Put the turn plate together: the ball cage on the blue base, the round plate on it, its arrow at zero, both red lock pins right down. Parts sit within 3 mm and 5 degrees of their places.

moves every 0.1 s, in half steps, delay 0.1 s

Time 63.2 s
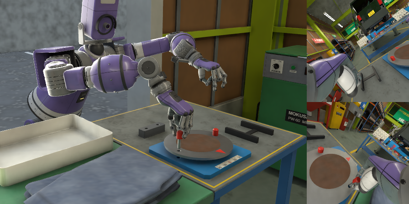C517 R523600496500600500587500450006t516532624i516562626m507545563r490543556e428564515 L564587583530591472433541562000t522456580i517451625m506456575r489429621e531554688

R499516502e494500498
R500520500
R500524500
R500530500
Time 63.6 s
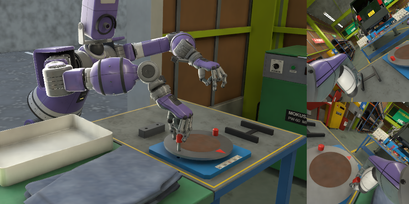C517 R523604496500600498587499450006t516532624i516562626m507545563r490543556e427564514 L564587583530591472433541562000t522456580i517451625m506456575r489429621e531554688

R500528500
R500522500
R500516500
R500514500
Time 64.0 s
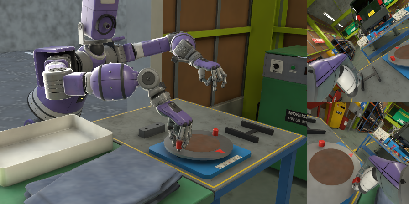C517 R523609496500600498587499450006t516532624i516562626m507545563r490543556e427566514 L564587583530591472433541562000t522456580i517451625m506456575r489429621e531554688

R500510500
hold
hold
Rt501511497i502487496
Rt500508498i501490497
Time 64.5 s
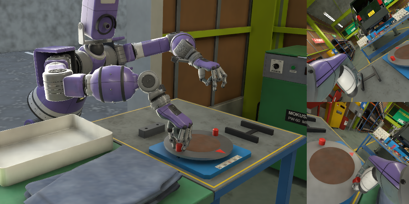C517 R523611496500600498587499450006t516532624i516562626m507545563r490543556e427567514 L564587583530591472433541562000t522456580i517451625m506456575r489429621e531554688

Rt500503499i500497499
Rt500499500i500501500
Rt500499500i500502500
Rt500498500i500502500
Rt500498500i500502500
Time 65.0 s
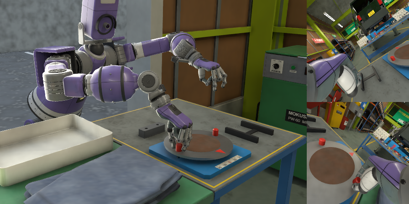C517 R523611496500600498587499450009t516530625i515563626m507545563r490543556e427567514 L564587583530591472433541562000t522456580i517451625m506456575r489429621e531554688

Rt500495500i500505500m500500502r500499502
Rt500494500i500506500r500499505
Rm500498507r500497506
Rm500498508r500498506
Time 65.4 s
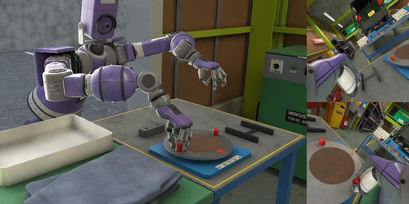C517 R523611496500600498587499450016t516526625i515568626m507545564r490542558e427567514 L564587583530591472433541562000t522456580i517451625m506456575r489429621e531554688

Rt500499500m499499508r500499505
Rt499500500r500500504
R500498500
R500482500m500500501
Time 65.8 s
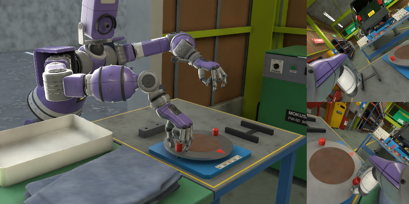C517 R523611496500600498587499450019t516523624i515571626m506543573r490540565e427567514 L564587583530591472433541562000t522456580i517451625m506456575r489429621e531554688

R499462502
R496442502
R489432505e494468501
R468430514e471466497
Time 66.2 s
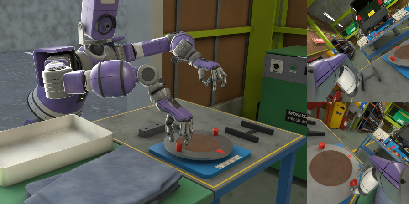C517 R523604496500600498587499450018t515524624i515571626m506543574r490540566e427565514 L564587583530591472433541562000t522456580i517451625m506456575r489429621e531554688

R446438525
R432450531
R431462532
R435468530
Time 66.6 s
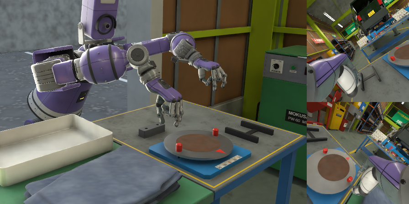C517 R513591501501600498587498450018t515524624i515571626m506543574r490540566e418560513 L564587583530591472433541562000t522456580i517451625m506456575r489429621e531554688

R443472526
R452478520
R462482515
R479490509
